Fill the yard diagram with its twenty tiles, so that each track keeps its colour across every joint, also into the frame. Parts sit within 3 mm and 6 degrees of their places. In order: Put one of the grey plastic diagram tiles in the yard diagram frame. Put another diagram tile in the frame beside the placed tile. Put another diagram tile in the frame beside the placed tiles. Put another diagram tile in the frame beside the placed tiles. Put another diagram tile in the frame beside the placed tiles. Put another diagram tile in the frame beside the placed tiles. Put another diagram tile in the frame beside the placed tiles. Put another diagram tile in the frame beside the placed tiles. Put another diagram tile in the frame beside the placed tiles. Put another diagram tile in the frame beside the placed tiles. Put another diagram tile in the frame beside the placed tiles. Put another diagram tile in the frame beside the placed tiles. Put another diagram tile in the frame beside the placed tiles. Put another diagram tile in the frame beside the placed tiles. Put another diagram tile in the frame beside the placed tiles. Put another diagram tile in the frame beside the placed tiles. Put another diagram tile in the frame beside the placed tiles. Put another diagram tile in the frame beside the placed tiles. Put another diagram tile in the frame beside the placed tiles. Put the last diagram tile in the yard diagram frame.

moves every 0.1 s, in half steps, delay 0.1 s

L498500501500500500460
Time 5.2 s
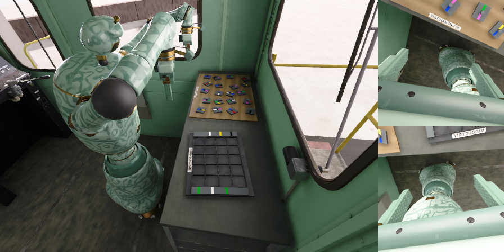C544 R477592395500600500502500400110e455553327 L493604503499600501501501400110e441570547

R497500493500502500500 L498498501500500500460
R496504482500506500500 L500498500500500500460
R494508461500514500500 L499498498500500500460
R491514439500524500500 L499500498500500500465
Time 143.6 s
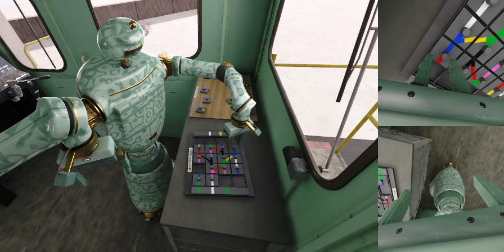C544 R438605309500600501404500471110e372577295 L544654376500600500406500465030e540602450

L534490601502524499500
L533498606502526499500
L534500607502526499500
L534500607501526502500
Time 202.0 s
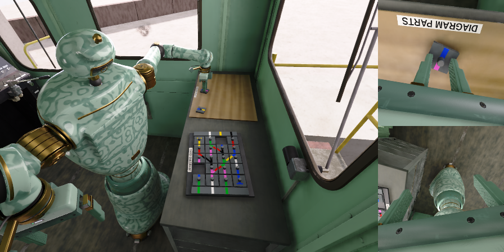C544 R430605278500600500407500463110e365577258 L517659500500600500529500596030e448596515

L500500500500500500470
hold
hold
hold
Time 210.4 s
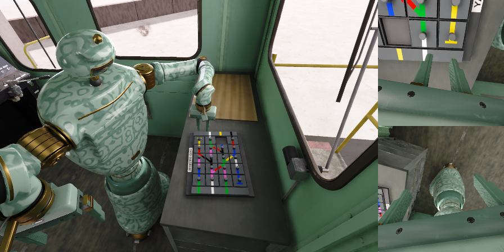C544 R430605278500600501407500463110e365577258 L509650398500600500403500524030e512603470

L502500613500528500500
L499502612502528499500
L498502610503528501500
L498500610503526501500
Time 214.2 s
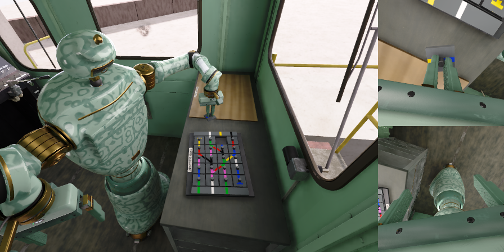C544 R430605278500600500407500463110e365577258 L520648418500600500402500482011e501601487

L528498420500432500500
L528500420500432500500
L526506421499432498500
L524514430499432498500
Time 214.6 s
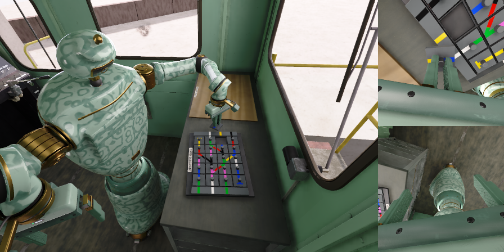C544 R430605278500600500407500463110e365577258 L525648403500600501419500442011e512601471

L521522443497436499500
L513524466497452499500
L505522487498468501500
L500512500498484501500
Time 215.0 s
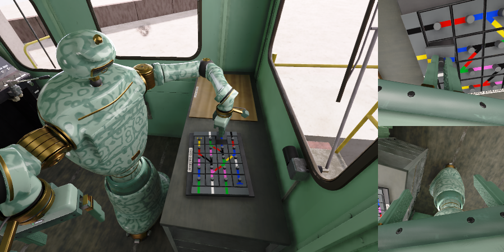C544 R430605278500600500407500463110e365577258 L530652389500600501454501411011e516601459

L499504503
hold
hold
L497508499
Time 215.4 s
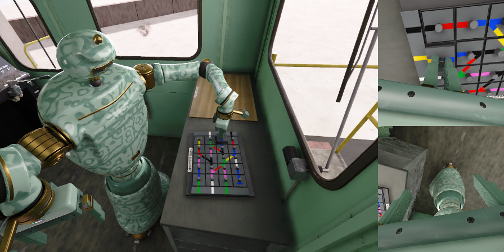C544 R430605278500600500407500463110e365577258 L531654388500600500463500407011e516602459

L497514499
L497518499
L500516500
L500514500
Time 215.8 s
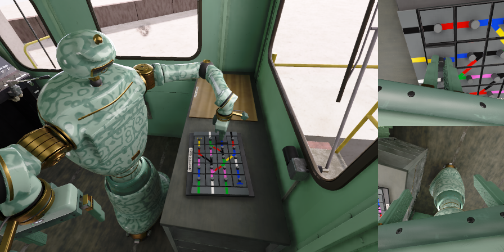C544 R430605278500600500407500463110e365577258 L530657388500600500463500407011e516603459

L500510500
L500506500
hold
hold
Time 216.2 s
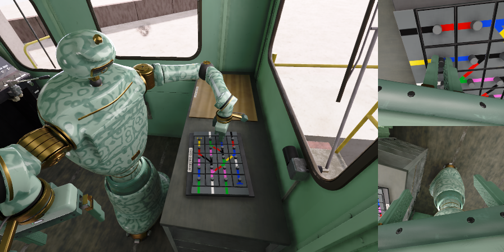C544 R430605278500600500407500463110e365577258 L530659388500600500463500407011e516604459

L500500500
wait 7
L500500500500500500519
hold
hold
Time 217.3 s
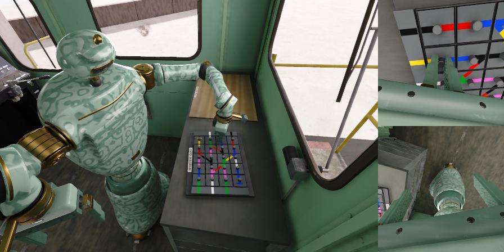C544 R430605278500600500407500463110e365577258 L530659388500600500463500407025e516604458

L498498501
hold
L498494501
L500486500
L498466501
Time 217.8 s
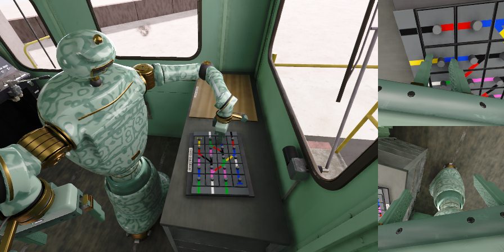C544 R430605278500600500407500463110e365577258 L530659388500600500463500407030e516604459

L496444502500500500530
L493428505
L488418507
L475418513
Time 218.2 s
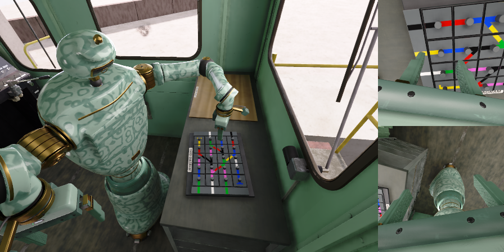C544 R430605278500600500407500463110e365577258 L530648388500600500463500407060e516598459

L461424521
L451440528
L446460530
L450478526
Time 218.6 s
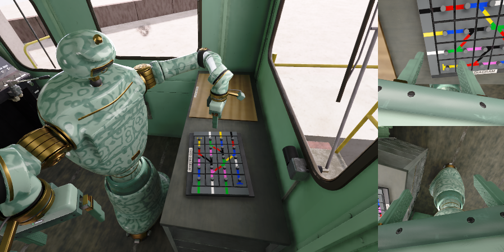C544 R430605278500600500407500463110e365577258 L523632392500600500463500407060e514588463

L464490518
L481496511
hold
hold
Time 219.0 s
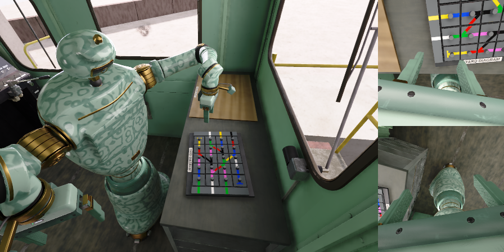C544 R430605278500600500407500463110e365577258 L515629396500600500463500407060e512586468

hold
hold
hold
hold
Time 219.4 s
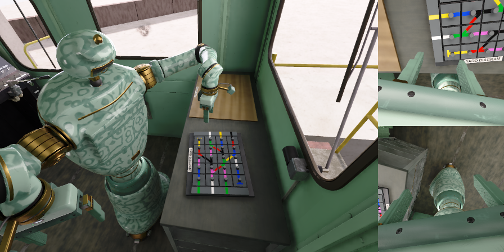C544 R430605278500600500407500463110e365577258 L515629396500600500463500407060e512586468

hold
hold
hold
hold
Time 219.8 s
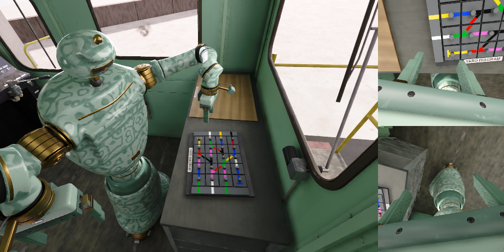C544 R430605278500600500407500463110e365577258 L515629396500600500463500407060e512586468

done
